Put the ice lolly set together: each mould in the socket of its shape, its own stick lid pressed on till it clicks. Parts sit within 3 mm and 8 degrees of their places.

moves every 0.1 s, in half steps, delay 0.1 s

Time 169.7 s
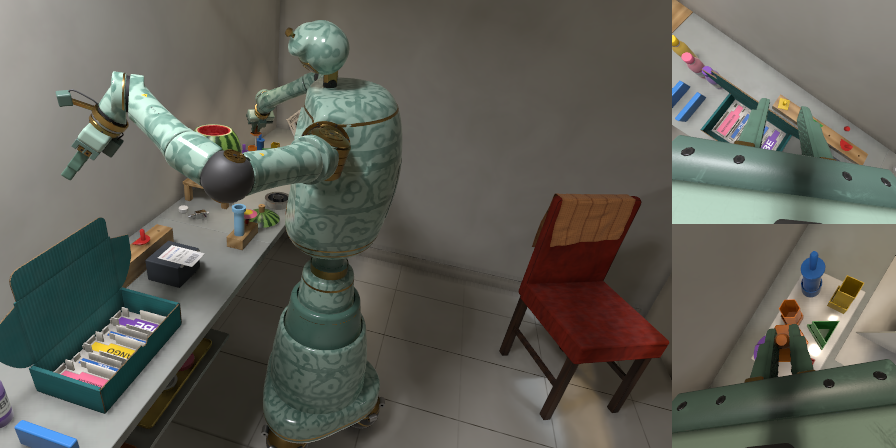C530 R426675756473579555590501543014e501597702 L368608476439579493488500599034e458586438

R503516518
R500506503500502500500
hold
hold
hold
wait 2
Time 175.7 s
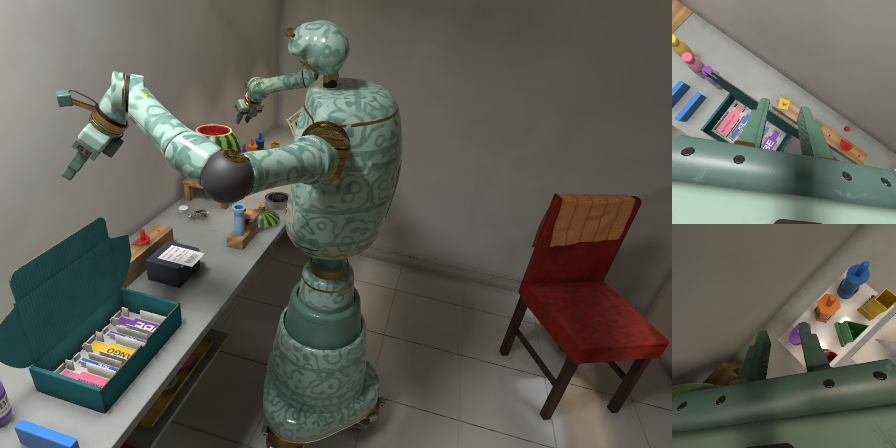C530 R412661742462581545576500565035e501594702 L368608476439579493488500599034e457586438

R474442404497472500500
R472448398497472500500
R469460394499472498500
R470470391499472498500
R468480388497472500500
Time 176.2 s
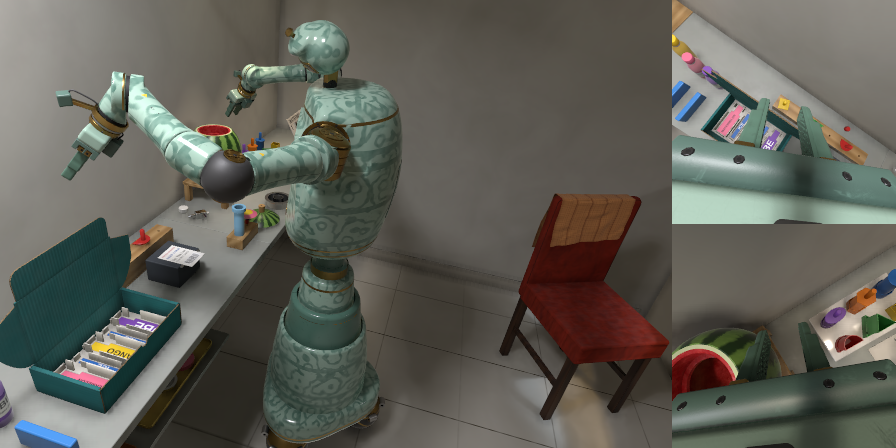C530 R406646716453581534558500582035e503592702 L368608476439579493488500599034e457586438

R469488387497474500500
R471494386499474498500
R472496388499474498500
R470498389499474498500e445528495
R470500389499474498500
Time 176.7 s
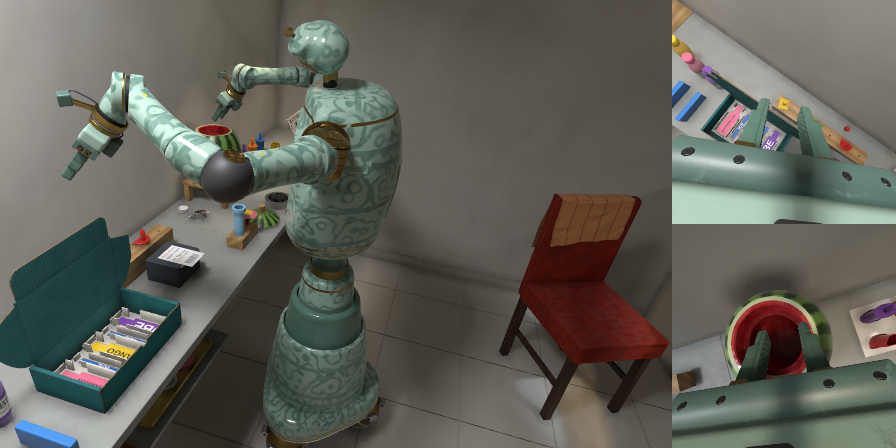C530 R397642683447582519534500594035e493598701 L368608476439579493488500599034e457586438

R471498386499474498500
R474500386499474498500
R472498388499474498500
R472498388499474498500
R472498388500474500500
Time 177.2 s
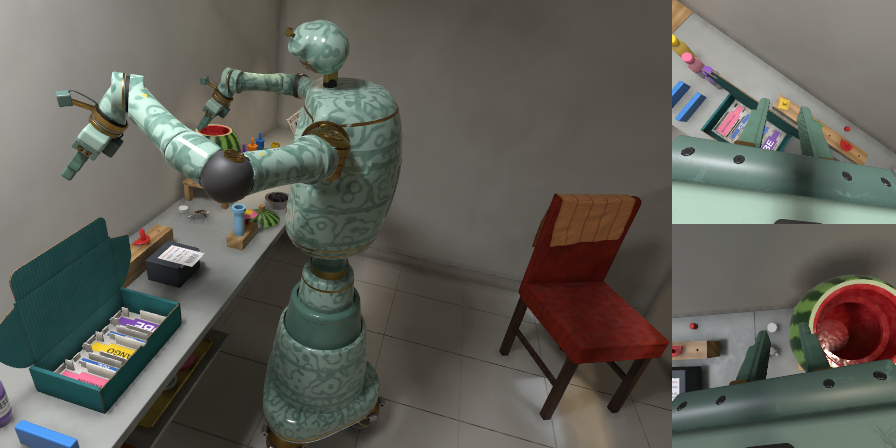C530 R390642653445583506510500599035e474606696 L368608476439579493488500599034e457586438

R475498388500474500500
R475504388499474498500
R475510388499474498500
R474520391500474500500
R477530394500472500500
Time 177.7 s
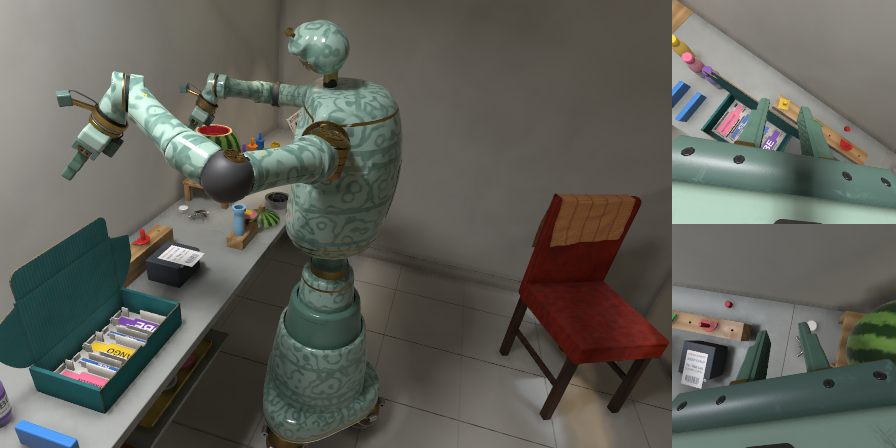C530 R383643623447584492486501599035e454613683 L368608476439579493488500599034e458585438

R477542399500472500500
R480552402499474498500
R480560406499474498500
R481566411500474500500
R482570415500474500500
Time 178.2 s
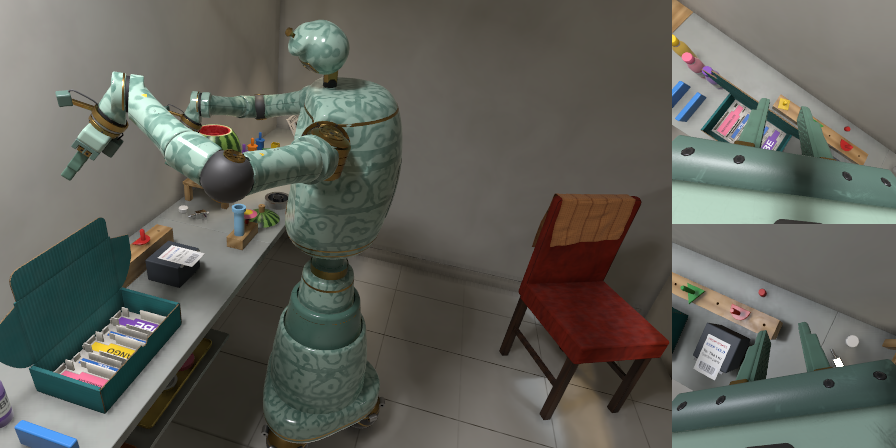C530 R377654595452585479462501593035e441622666 L368608476439579493488500599034e457585438

R482572415500474500500
R482572415500474500500
R483572417500474500500
R483570421500476500500
R484564426498478501500
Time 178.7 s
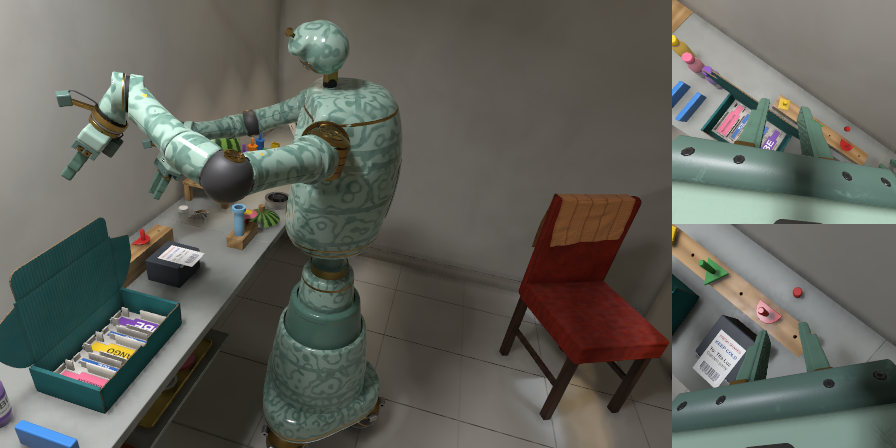C530 R372674572459586469441501581035e436631648 L368608476439579493488500599034e458586438

R488550442498482501500
R492534461501488502500
R496518483501494502500
hold
hold
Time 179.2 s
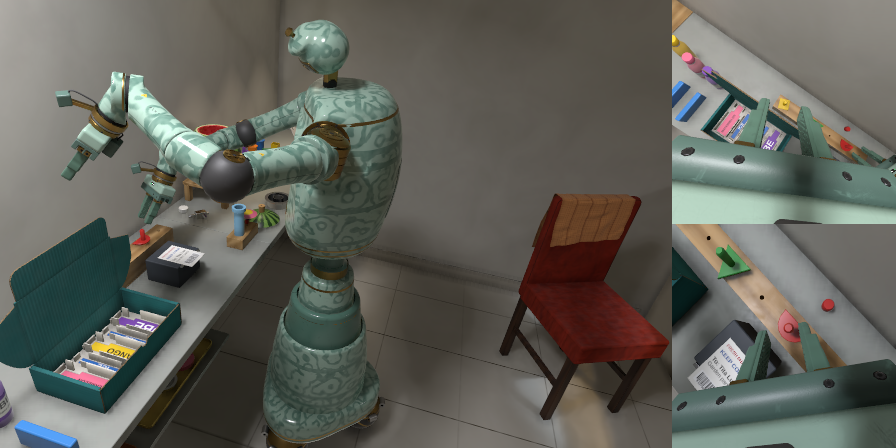C530 R369685558464586464430501572035e434635634 L368608476439579493488500599034e458586438

hold
hold
hold
R496518498
R491538494
R489550491500498500500
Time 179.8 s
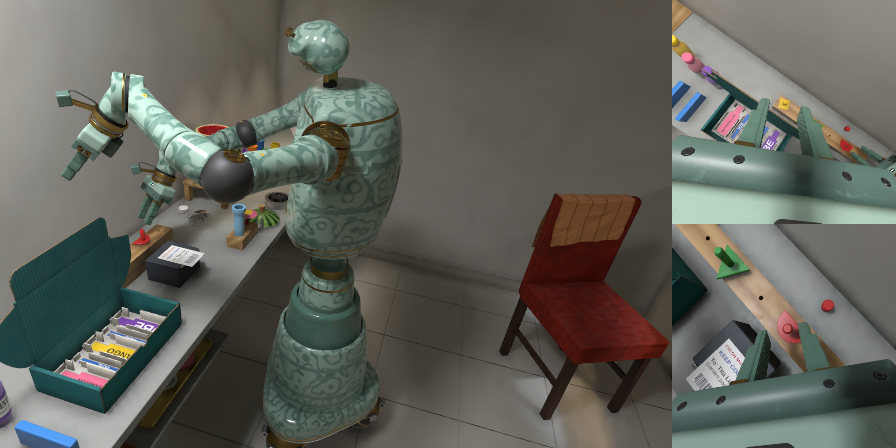C530 R369687558463586463430501572035e435636633 L368608476439579493488500599034e458586438

R489552491
R491548494501500502500
R494538495501500502500
R496520498
hold
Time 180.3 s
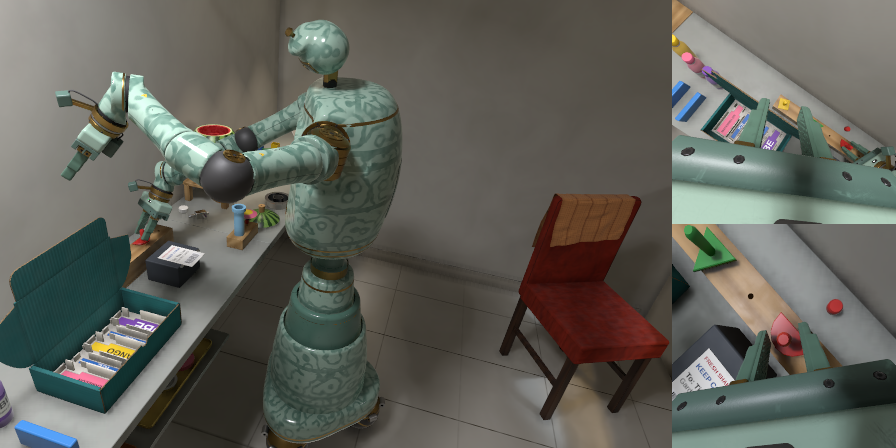C530 R366700556464586463430500571035e436639626 L368608476439579493488500599034e458586438

hold
R500498500500500500466
R500500500
hold
hold
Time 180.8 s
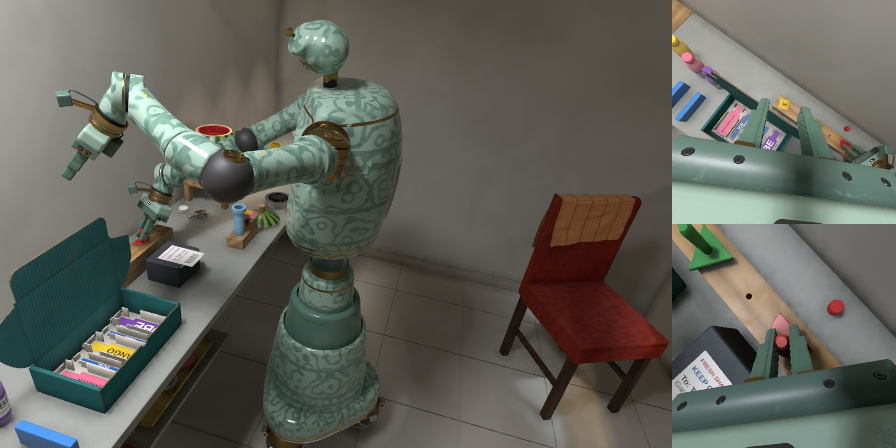C530 R366701556464586463429500571014e436639625 L368608476439579493488500599034e458586438

R500494500
R500474500
R500450500
R501432502
R503420500500502500500
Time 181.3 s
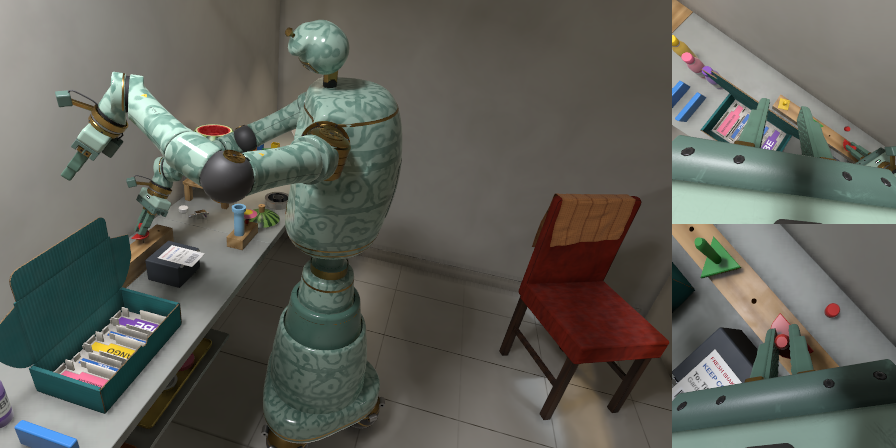C530 R365694556463586464430500571014e435637627 L368608476439579493488500599034e458586438

R500408500500506500500
R500400500500514500500
R500398503500526500500
R500402507499534498500
R503408515499538498500
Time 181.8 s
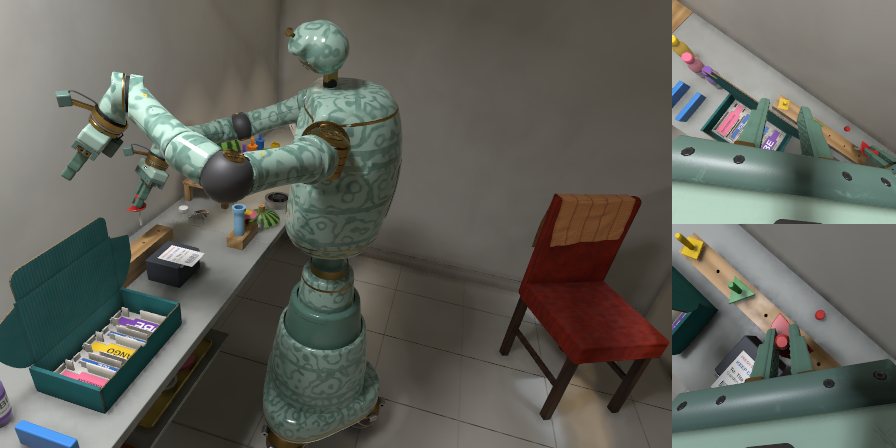C530 R365668556458585469440500580014e431628632 L368608476439579493488500599034e458586438

R509418523500540500500
R516430533500540500500
R520442542500538500500
R526456555500538500500
R533468565502540499500
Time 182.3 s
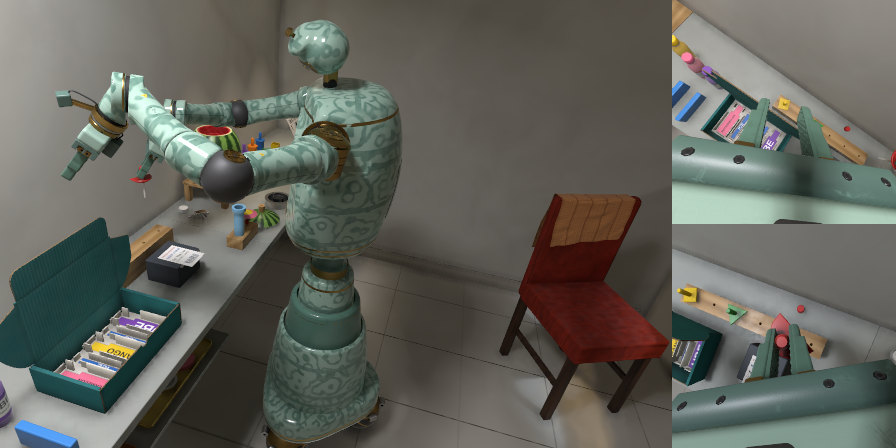C530 R369649565450585485472501596014e428619635 L368608476439579493488500599034e458586438

R540480577500540497500
R546490585500540497500
R549498593500540500500
R551502596500540500500
R552502595500540497500
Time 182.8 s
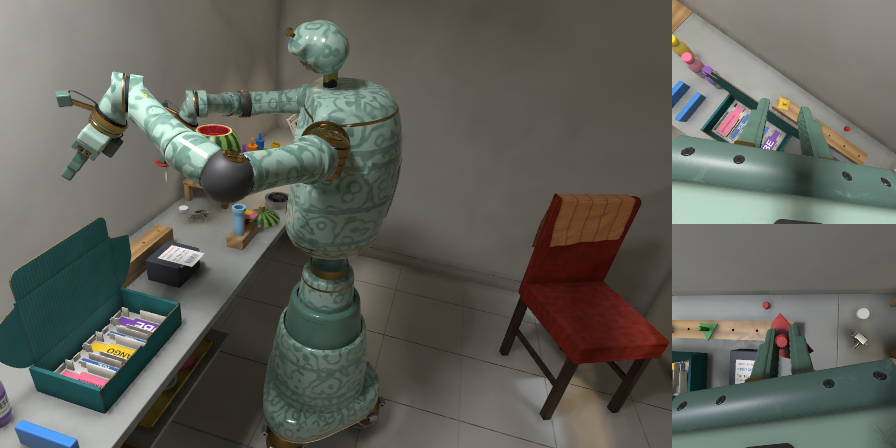C530 R380645587447585503508501600014e430614650 L368608476439579493488500599034e458586438

R552502595500540497500
R552502595500540497500
R551502589500538497500
R533502557500524497500
hold
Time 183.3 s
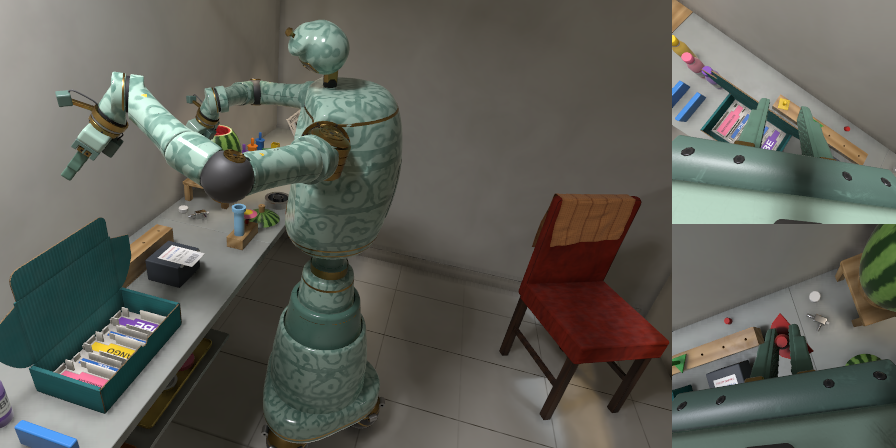C530 R393645610452585520541501591014e438607667 L368608476439579493488500599034e458586438

hold
hold
R523500540500516500500
R545500578500532500500
R555498596500540500500
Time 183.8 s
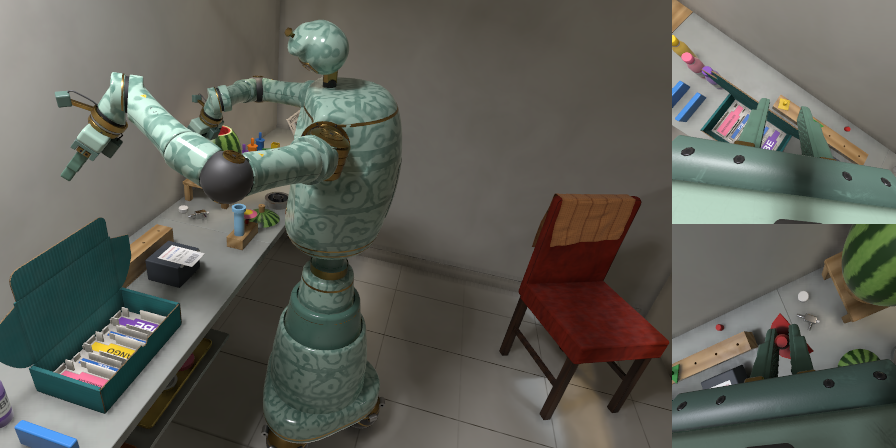C530 R396646617455586525549500587014e440605671 L368608476439579493488500599034e458586438

R555500596500540500500
R554500594500540497500
R556500593500540497500
R557500594500540500500
R557502594500540500500
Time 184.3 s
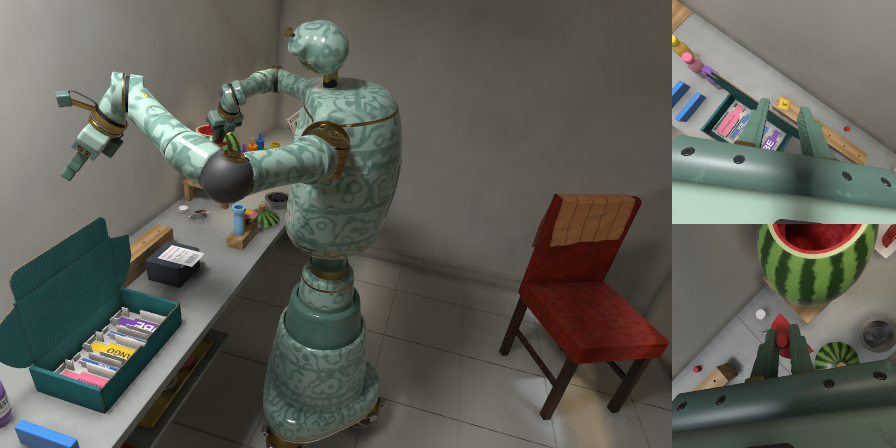C530 R409646639465586538574500567014e454598686 L368608476439579493488500599034e458586438

R557500594500540497500
R556500593500540497500
R555500591500540500500
R556504593500540500500
R550506592502540499500
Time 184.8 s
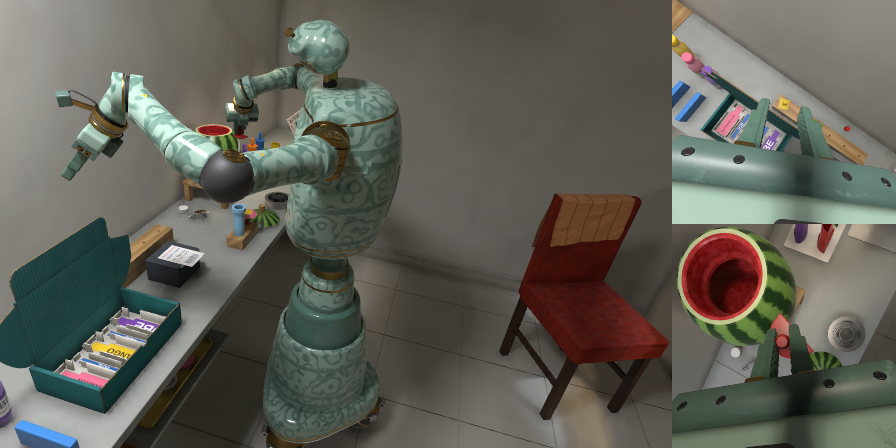C530 R425646666483586548594501533014e475596697 L368608476439579493488500599034e458586438

R543510589502540499500
R533518589502538499500
R525524588500538500500
R517528586500538500500
R510534586500538500500
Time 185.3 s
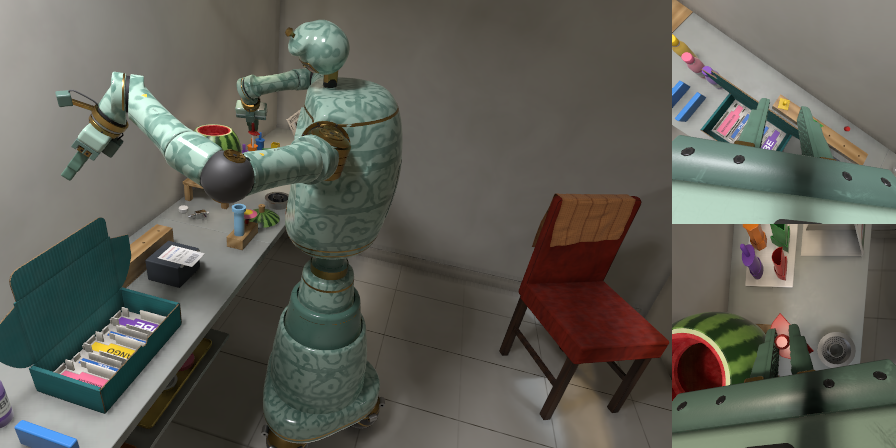C530 R433650688500586551600500501014e492597701 L368608476439579493488500599034e458586438

R500540586500538500500
R493546583501538502500
R489550581501538502500
R487550582501538502500
R484550582501538502500
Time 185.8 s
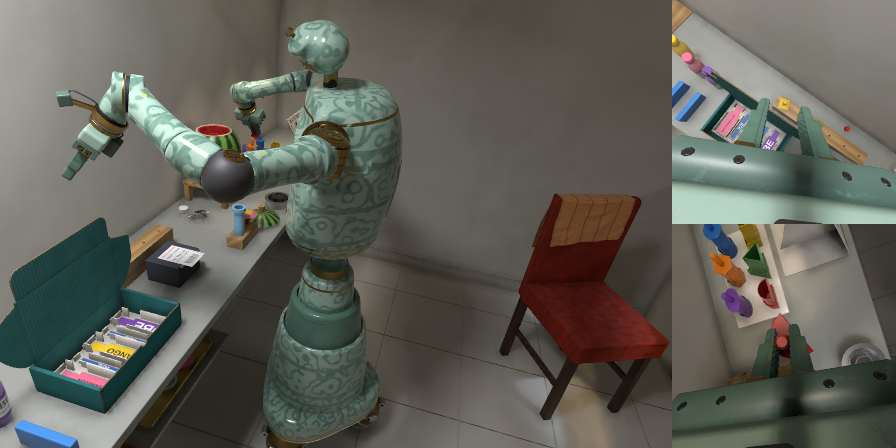C530 R433663713520586547592499462014e492599701 L368608476438579493488500599034e458586438

R483550580501538502500
R484548578501536502500
R485544572501532502500
R488534555501524502500
R490524539501518502500
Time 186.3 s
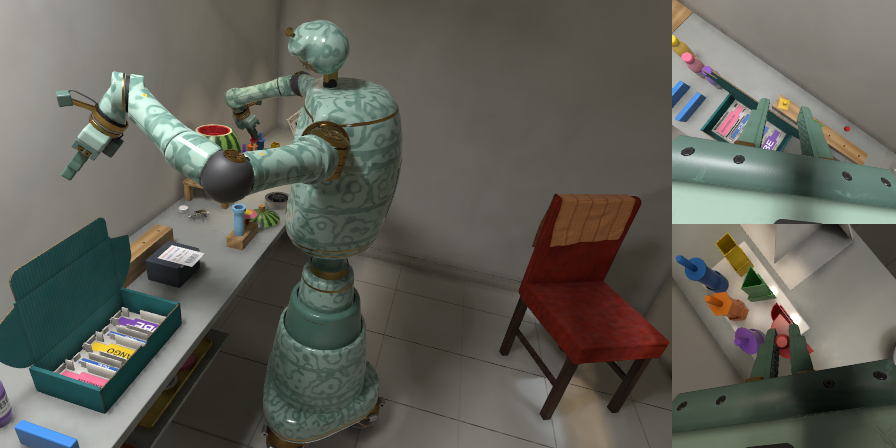C530 R429676734535586538574499433014e478603698 L368608476439579493488500599034e458586438

R494510519
hold
hold
R499500498500500500500
hold
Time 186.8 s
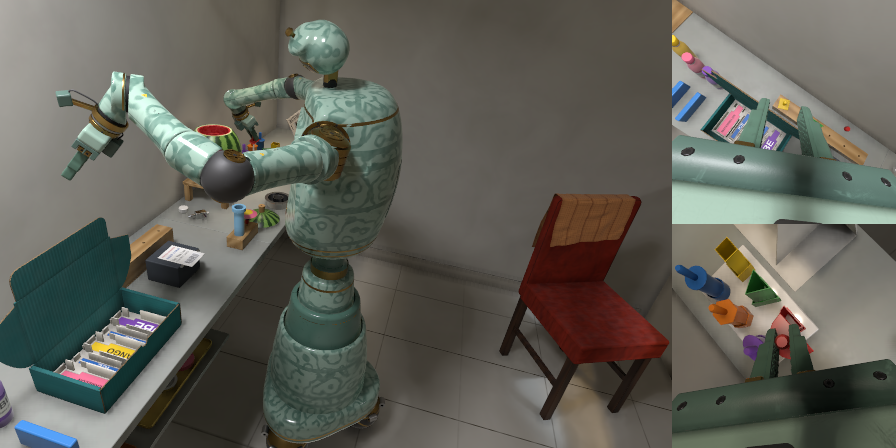C530 R428678738536586536570500429014e473606696 L368608476439579493488500599034e458586438

hold
R518502515499500498500
R532510529
R532528529500500497500
R524546520
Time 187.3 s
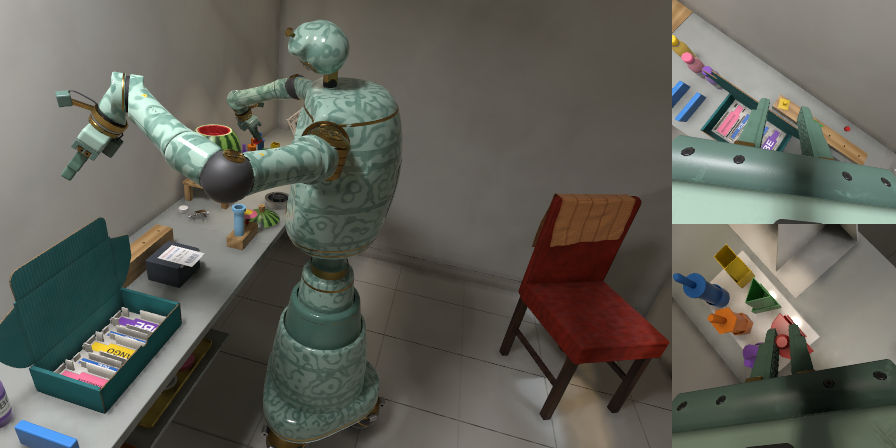C530 R432680741537586536570499429014e474606696 L368608476439579493488500599034e458586438

R511556509500498500500e484516492
R504554502
R500542500
R500534497
R499528498
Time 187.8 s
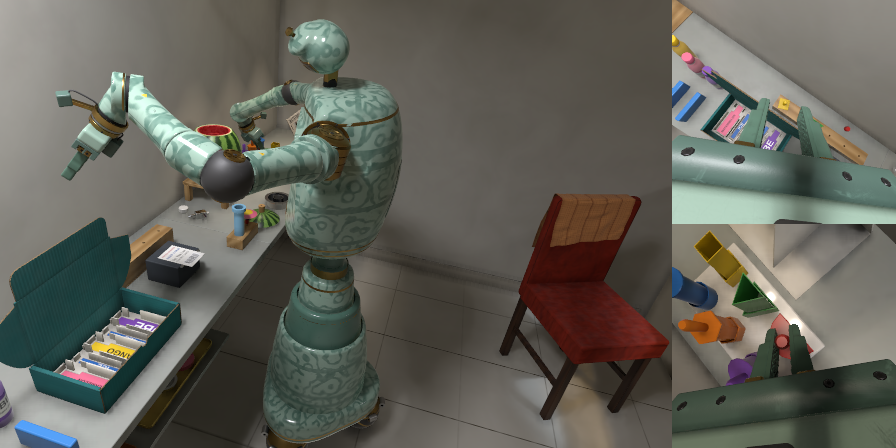C530 R434693743538585536571498429014e470611694 L368608476439579493488500599034e458585438

R500528500
R500528500
R500532497
R499534498
R499528498
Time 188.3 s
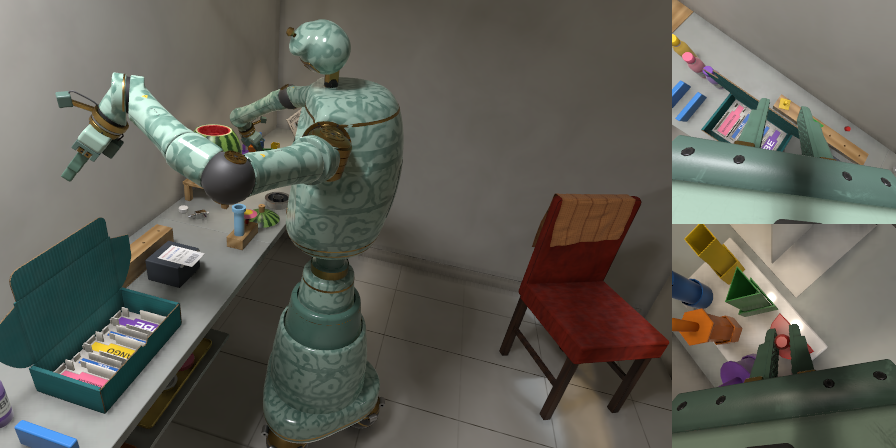C530 R435697743538585537570499429014e467615691 L369608475438578493488500599034e458585438

R499512498
R500494497
R500478497
R502466499 L502498499
R500472497
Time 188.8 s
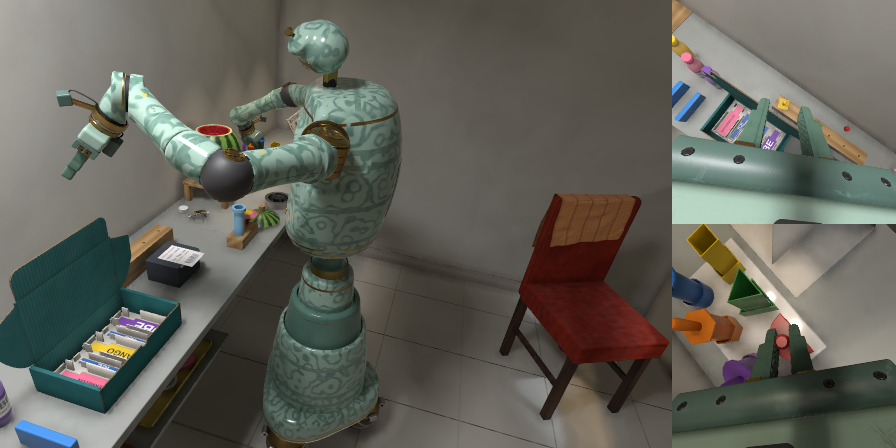C530 R434695743538585536571498429014e469613693 L368608477439579493488500599034e458586438

hold
hold
hold
hold
R499510498
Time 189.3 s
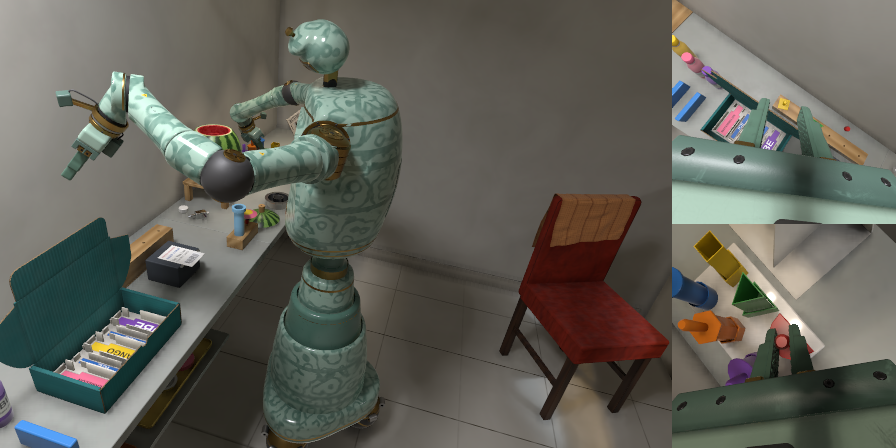C530 R434692743538585536571499429014e470611694 L368608476439579493488500599034e458585438

R499520498
R500524500
R502520499500500500521
R502512499
hold
